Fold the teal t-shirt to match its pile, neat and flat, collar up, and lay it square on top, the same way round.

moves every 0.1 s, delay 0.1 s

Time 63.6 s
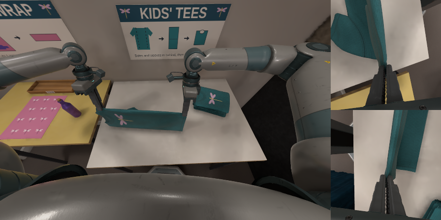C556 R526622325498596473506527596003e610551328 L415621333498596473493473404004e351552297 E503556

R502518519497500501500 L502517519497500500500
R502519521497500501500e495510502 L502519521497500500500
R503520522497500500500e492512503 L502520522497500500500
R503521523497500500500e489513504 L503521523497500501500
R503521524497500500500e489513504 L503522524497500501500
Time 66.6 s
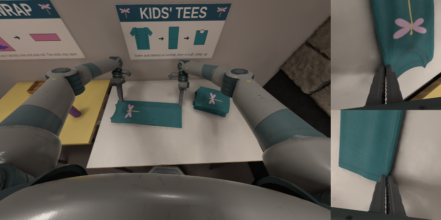C556 R528663371497587450506550586003e574577335 L418663379496586450495450414004e401576335 E503556

hold
L501498498
hold
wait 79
R501498497499500500516 L501498497500500500516
R501498496 L501497496
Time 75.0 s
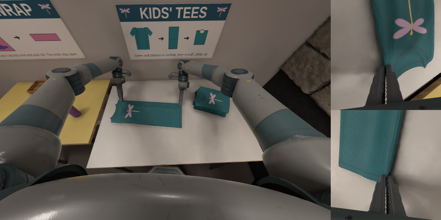C556 R528663371497587450506550586003e574577335 L418663379496586450495450414004e401576335 E503556

hold
R500497497
R501493501502500500500 L500493501501500500500
R501489504504500500500 L501488504503500500500
R502485507507500500500 L501484506506500499500
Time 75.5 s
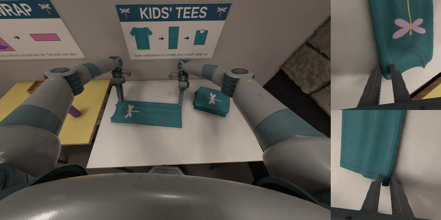C556 R528662370497587450506550586019e574577335 L418662379496586450494450414020e400575334 E503556

R501483507510500500500 L501483507510500499500
R501483507514500499500 L501483508514500499500
R502483507516500499500 L501483508517500499500
R501487505513500500500 L502487505513500499500
L501492502508500499500
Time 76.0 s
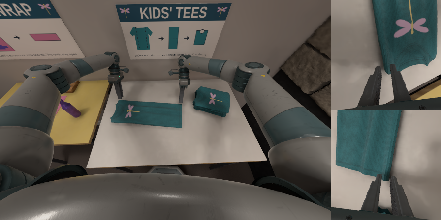C556 R529656374498594465506535593019e583571335 L418656383497593465494465407020e391570331 E503556

hold
hold
R501500499500500500500 L501499499
hold
R500496498501503499503 L503495495501497501503
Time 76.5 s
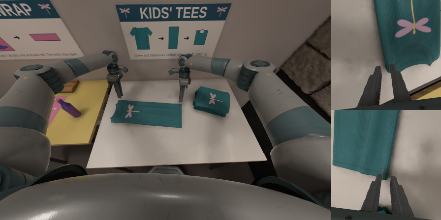C556 R529655374498595469506531595019e587569334 L419655383498595469494469405020e386569328 E503556

R498491499503509498500 L506491490503491502500e491493496
R495487500504514497500 L509486486505486503500
R492485500505517496503 L511484482506482503500
R490484500505519496505 L512484480506481503505
R489485500506519495500 L513485480505481503500
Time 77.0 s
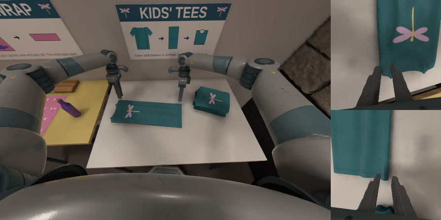C556 R527651375497596473521527594027e589566335 L421651379499596474509474404028e381566326 E503556

R488486500505519495503 L514486480505481504500
R487487499505519496500 L516487480505481504500
R486488500505519496503 L517489479506481504505
R485490499506519496500 L516490479506481503500
R484493500506519496500 L517492478506481503503
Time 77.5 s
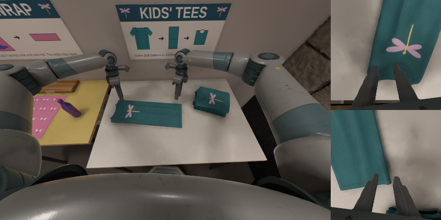C556 R522646375497598481547518586033e589562335 L427646372500598482535483408033e373563320 E503556

R483494499506519496500 L517494478505481503500
R482496500505519496506 L519496477505481503503
R480498499504520497500 L520498476504480503500e498500498
R478499499503520498503 L522499474504480502503e498500498
R474500498503521498500 L524499472503479501500
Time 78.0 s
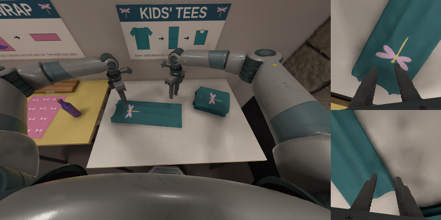C556 R514645376499599489570509571043e585559337 L434645363499599489559492420042e369562317 E503556

R472500498504521499504 L526499471503479501504
R469500498504521499500e474498505 L527500470503478501500
R467500498504521499503 L528500470503479501503
R466500498503521499500 L529500470503479500500
R466500498503521499503 L529500471503479500503
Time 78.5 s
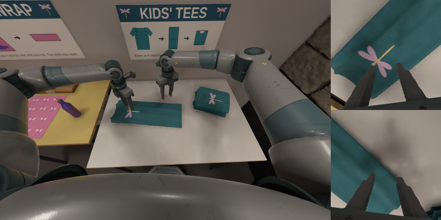C556 R502645375498600494587504548049e577559338 L444645352500600494580497440049e369564317 E503556

R466500498503521499500 L528501473503478500500
R468501498504521498500 L528501476503478501500
R470501498504522498500 L526501479503478501500
R472502498503520499503 L525502482503481501503
R474503499502516500500 L524503485502485500500
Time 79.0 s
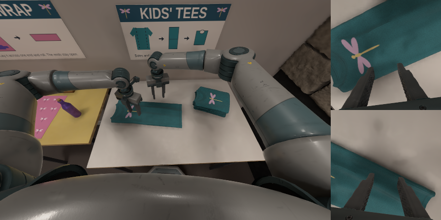C556 R489646375500600499598500520056e565559339 L455646342500600499594500467055e373567320 E503556

R476505499501512500500 L522506487501488500500e517509511
R477508498501509500500 L521508489500490500500e518509511
R478511498500508500500 L520511489500491500500
R479513498500508500500 L520513490500491500500
R479514499500509500503 L519515491500491500503
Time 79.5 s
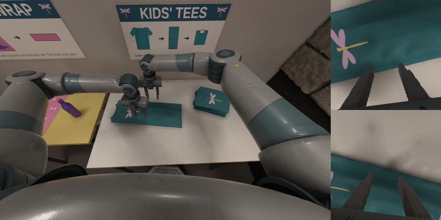C556 R479649375500600500600500504055e554561339 L463649338500600500599500483055e380571324 E503556

R480516499501509500500 L518516493500491500500
R484514498501508500500 L514514495500493500500
L509509496
R497503499
hold
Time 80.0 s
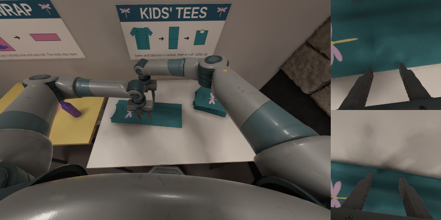C556 R472655375501600500600499493058e546565337 L469655335500600500600500493058e386577326 E503556

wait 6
R501498498
hold
hold
hold
R501503499 L501503499
R501507499 L501508498
R501513499 L501513498
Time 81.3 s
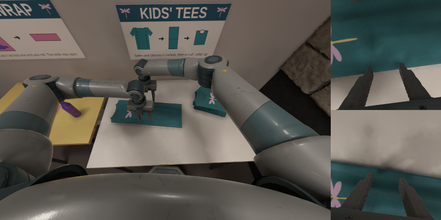C556 R472655375500600500600500493058e546566337 L469655335500600500600500493058e386577326 E503556

R501516499 L501516498
R501518498 L501518499
R501518498 L501518499
R501516498 L501516498
R501514499 L501514498
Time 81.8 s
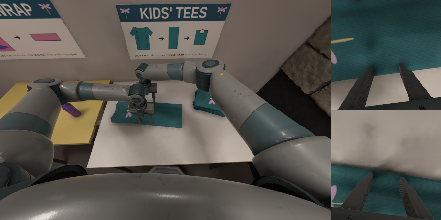C556 R472661375500600500600500493058e544570336 L469661335500600500600500493058e386581325 E503556

R501508499500500501497 L501509499
R501504499 L501504499500500500497
L501502499500500500496
R501501499500500500500 L501502499500500500509
R501501499
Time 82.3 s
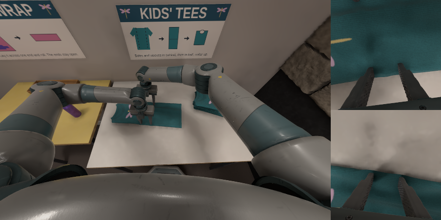C556 R472665375500600500600500493056e544572336 L469665335500600500600500493054e386583325 E503556

R501501499500500500497 L501502499500500500497
hold
hold
hold
R501501499500500500496 L500502499500500500496
hold
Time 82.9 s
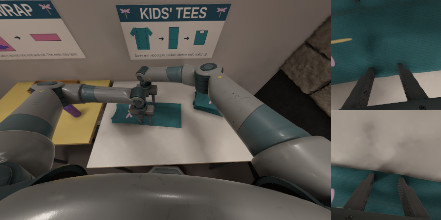C556 R472665375500600500600500493053e544572336 L469665335500600500600500493052e386583325 E503556

hold
hold
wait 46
R501501499500500500495 L500502498500500500495
hold
hold
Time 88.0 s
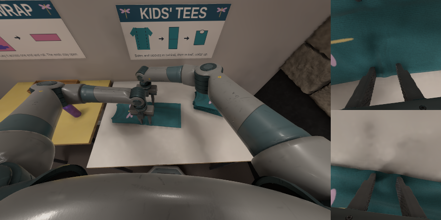C556 R471665375500600500600500494044e543572336 L469665335500600500600500493044e386583325 E503556

hold
R502501499500500500495 L501502499500500500495
hold
hold
hold
R501501499500500500495 L501502498499499501495
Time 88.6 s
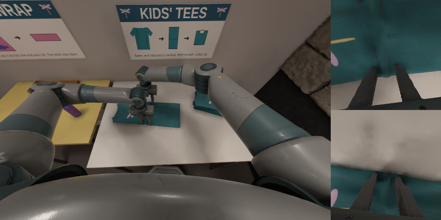C556 R472665375500600500600500494039e543572336 L469665335500600501600500493039e386583325 E503556

hold
hold
L500502499500500500500
hold
R501501499500501500495 L500502499500500500495
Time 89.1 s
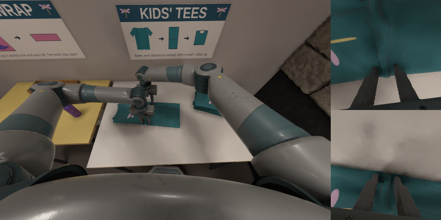C556 R471665375500600500600500494035e543572336 L469665335500600500600500494034e387583325 E503556

L500502498500500500500
hold
hold
hold
R502501499501500500495 L501502499500500500495
hold
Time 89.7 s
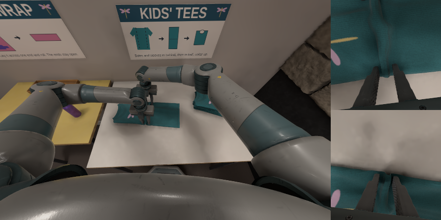C556 R471665375500600500600500493030e543572336 L469665335500600500600500493030e386583325 E503556

hold
hold
hold
R501501499500500500495 L500502498500500500495
hold
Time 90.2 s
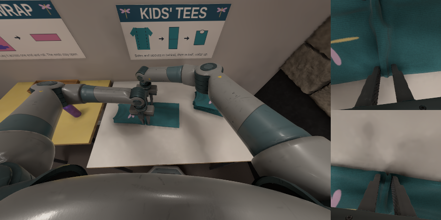C556 R472665375500600501600500493021e544572336 L469665335500600500600500493021e386583325 E503556

hold
hold
R502501499500500500495 L501502499499500500494
hold
hold
hold
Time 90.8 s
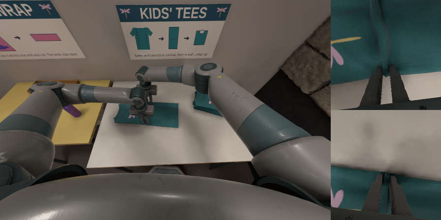C556 R472665375500600501600500493017e544572336 L469665335500600500600500493016e386583325 E503556

hold
R501502499500500500492 L500502498500500501492
R501502499500500500492 L500502498500500501492
R501502498500500500495
R501501498500500500495 L501502498500500500500
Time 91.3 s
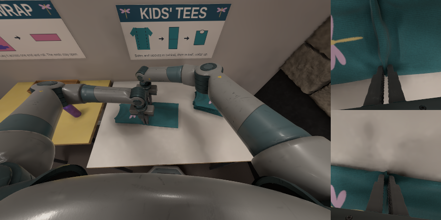C556 R471665375500600500600500493009e544572336 L469665335500600500600500493008e386583325 E503556

hold
hold
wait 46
R502496499 L500496498e500495502
R502489499 L500490498
R502483499 L501483498
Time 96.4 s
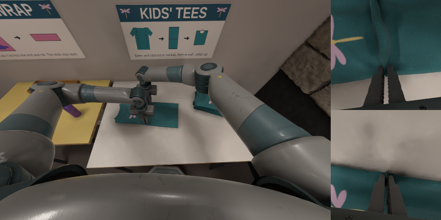C556 R472664375500600500600500493007e544572336 L469664335500600500600500493008e386583325 E503556

R501478499 L501479499
R501475499 L501475499
R501473499 L501474499
R501471499 L501471498
R501469499 L501470498
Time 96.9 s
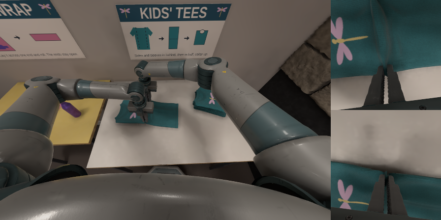C556 R472655375500600501600500493007e546567337 L469656335500600500600500493007e386578326 E503556

R501468499 L500468498
R501465499 L501465499
R501464500 L500464499
R501463499 L501463498e498477505
R501462499 L501462498e499477505
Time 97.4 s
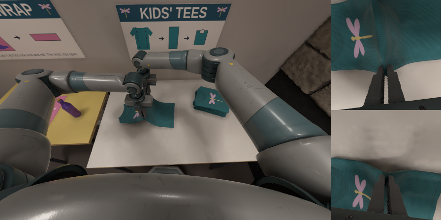C556 R472642375500600501600500493007e548559339 L469642335500600500600500493007e385572327 E503556

R501461499 L501461499e499476505
R501461499 L501461499e501475505
R501460498 L501461499e500477504
R501460499 L501461499e501476504
R501460498 L501461498
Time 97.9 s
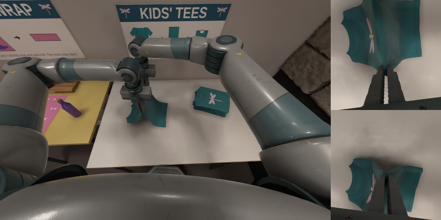C556 R472627375500600501600500493007e549550339 L469627335500600500600500493007e385562329 E503556

R501461499 L501461498
R501461499 L501462498
R501463498 L501462499
R501464499 L501464499
R501465498 L501465499
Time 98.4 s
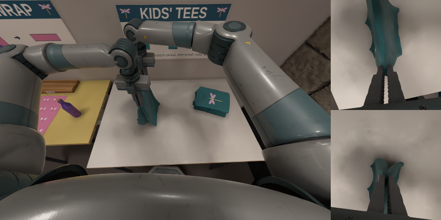C556 R472612375500600501600500493007e550541339 L469612335500600500600500493007e385553330 E503556

R501466499 L501467498
R501468498 L501469499
R501470499 L501470499
R501473499 L501473499
R502476499 L502475499
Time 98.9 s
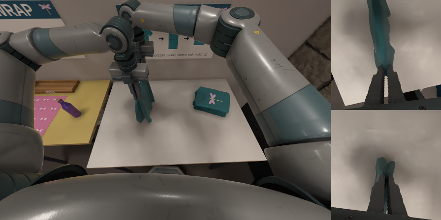C556 R472599375500600500600500493007e549534338 L469600335500600500600500493007e386545331 E503556

R501479499 L501479499
R501482498 L501482498
R501488498
L501493498
hold
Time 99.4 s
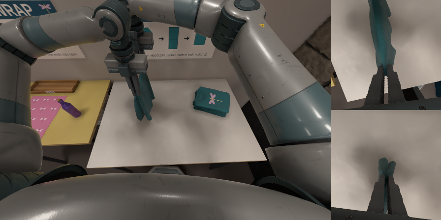C556 R472592375500600500600500493007e549529338 L469592335500600500600500493007e386540331 E503556

hold
hold
hold
hold
hold
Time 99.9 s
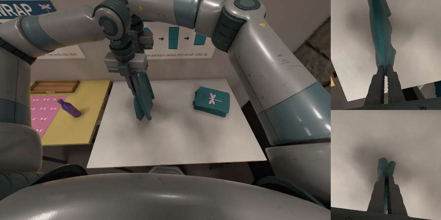C556 R472592375500600500600500493007e549529338 L469592335500600500600500493007e386539331 E503556

hold
hold
hold
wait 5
B500499499
B504494490
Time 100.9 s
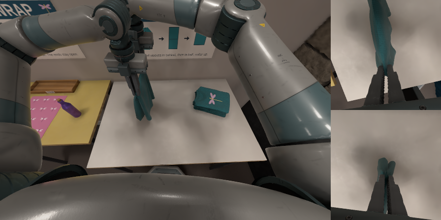C556 R472592375500600500600500493007e549529338 L469592335500600500600500493007e386539331 E503556

B511484475
B519473457
B524463443
B528457433
B529455431
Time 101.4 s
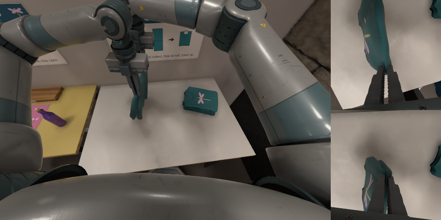C556 R473592376501600501600499493007e552529338 L470592335500600500600500493007e389539332 E503556

B527457434
R496496494500500500500 B522464444
B516474458
B509486476
hold
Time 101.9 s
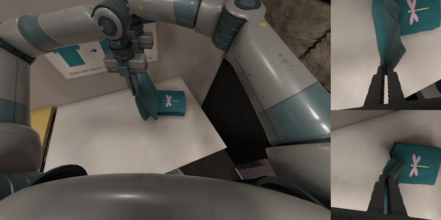C556 R471592374499600500600501493007e547529337 L468592334499600500600501494007e384539329 E503556

hold
hold
R501500500
hold
hold
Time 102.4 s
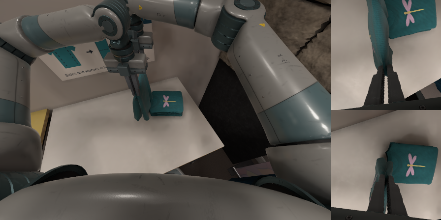C556 R472592375500600500600500493007e550529338 L469592335500600500600500493007e387539331 E503556

hold
hold
hold
hold
L502499499
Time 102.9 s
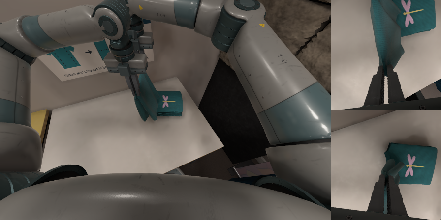C556 R472592375500600500600500493007e549529338 L469592334500600500600500493007e386539331 E503556

hold
hold
hold
hold
hold
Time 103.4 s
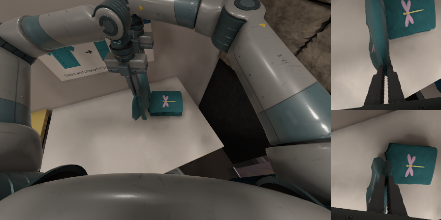C556 R472592375500600500600500493007e549529338 L469592335500600500600500493007e386539331 E503556

hold
hold
hold
hold
hold
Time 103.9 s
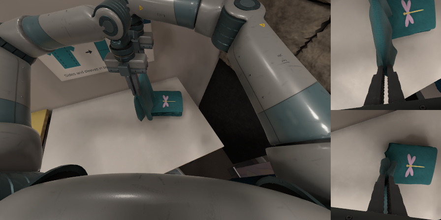C556 R472592375500600500600500493007e549529338 L469592335500600500600500493007e386539331 E503556

hold
hold
hold
hold
hold
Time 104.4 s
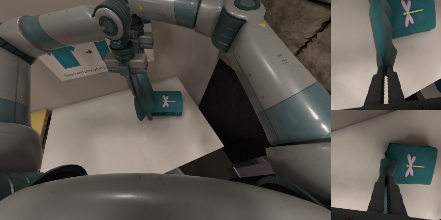C556 R472592375500600500600500493007e549529338 L469592335500600500600500493007e386539331 E503556

hold
hold
hold
hold
hold
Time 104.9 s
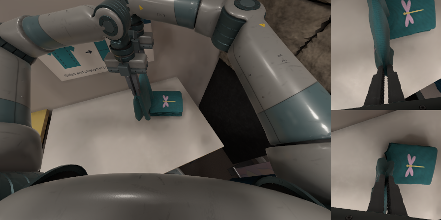C556 R472592375500600500600500493007e549529338 L469592335500600500600500493007e386539331 E503556

hold
hold
hold
hold
hold
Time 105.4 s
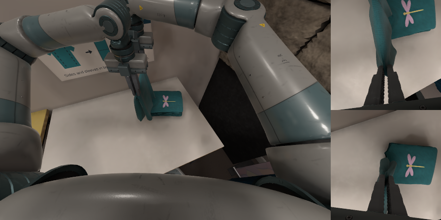C556 R472592375500600500600500493007e549529338 L469592335500600500600500493007e386539331 E503556

hold
hold
hold
hold
hold
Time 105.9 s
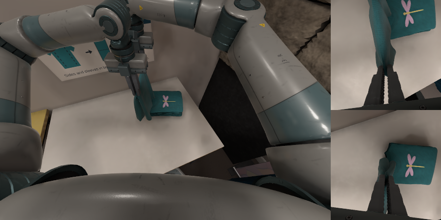C556 R472592375500600500600500493007e549529338 L469592335500600500600500493007e386539331 E503556

hold
hold
hold
hold
hold
hold
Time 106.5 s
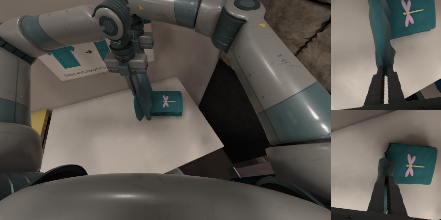C556 R472592375500600500600500493007e549529338 L469592335500600500600500493007e386539331 E503556

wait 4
R494500505 L495500505
R487501511500499501500 L490501511500499501500
R481503516 L486503516500498501500
R481504518500498501500 L485504518500498501500
R483504517501498501500 L488504517500498501500
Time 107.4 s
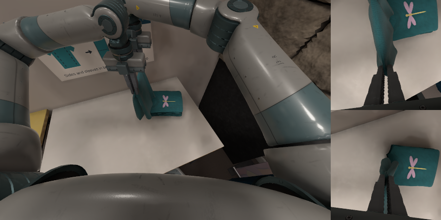C556 R468592378499600500600501494007e544530337 L466593338499600500600501494007e384540330 E503556

R486503517501498501500 L490503517501498501500
R489503516501498502500 L492503516501498502500
R490503515 L493503515
R491503513501498502500 L494503513500498502500
R493503512 L495503512
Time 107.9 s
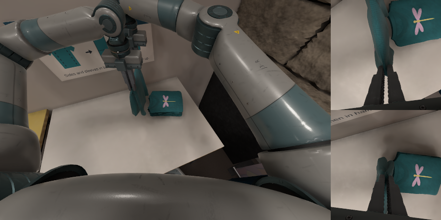C556 R462594385498600499600502497007e533532335 L462595345498600500600502497007e382542328 E503556

R495503510501498501500 L497503511500498501500
R497503509 L498503509501498501500
R497503507501498501500 L499503508501498501500
R498504506 L499503506501498501500
R499504504501498502500 L500504504500498501500
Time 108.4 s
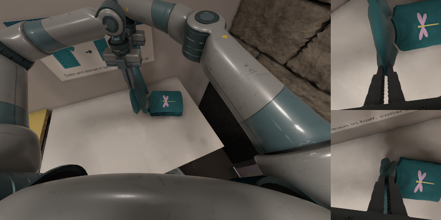C556 R460596390497600500600503500007e526534333 L460596349496600500600504500007e382543328 E503556

R500504502 L500504502500498502500
R502503500500499503500 L502504501500499503500e507496504
R505503499500499504500 L504503500500499505500e510491506
R508503499500500506500 L508503499500500505500e514488508
R512503498500500507500 L511502499500500506500e518487510
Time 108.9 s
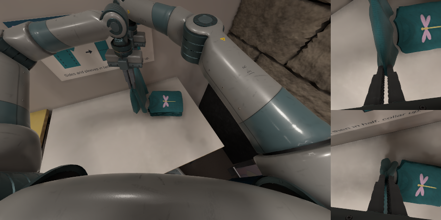C556 R459598392494600500600506502007e527536333 L460598351493600500600507502007e384542329 E503556

R516503498500500507500 L515503499500500506500e522489512
R518503498500500507500 L517503499500500506500e527485513
R519503498499500506500 L519503499500500506500e528484513
R520504499499500506500 L520504499500500506500e529486513
R520504499499500506500 L520504499500500506500
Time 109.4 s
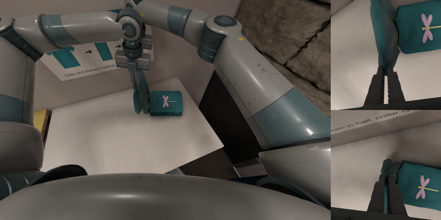C556 R464600392485599500599515502007e541538338 L465600351485599499599515502007e393536334 E503556

R520505499500500506500 L520505499500500506500
R520505499500500507500 L520505499500500506500e533492512
R520507498500500507500 L520507499501500506500e532486510
R520508498499500507500 L520508499501500506500e535488510
R520509498499500506500 L520509499500500506500e534494510
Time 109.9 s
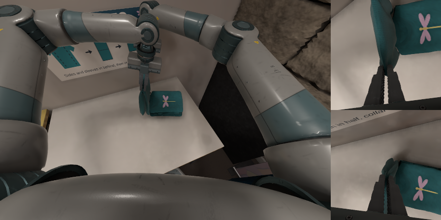C556 R472603392477597500597523502006e556541339 L473602351477597499597523502007e405532339 E503556

R520510499499500506500 L520510499500500506500
R521511499500500506500 L520511499500500506500
R521512499500500507500 L520512499500500506500
R521512499500500507500 L521512499500500506500e536499507
R521513499500500506500 L521513499500500506500e537493505
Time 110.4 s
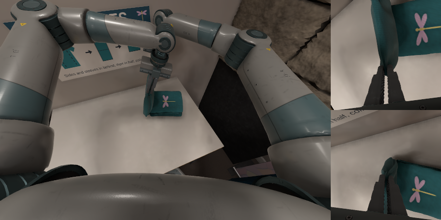C556 R480607392469595499595531502006e568547340 L480607351468595499595532502007e418531342 E503556

R521514499500500505500 L521513499500500505500e537493504
R520514499500500505500 L521515499501500504500e536503505
R520516499499500505500 L520516499500500504500e533510505
R520517499500500505500 L520517499500500504500
R520518499500500504500 L520518499500500504500
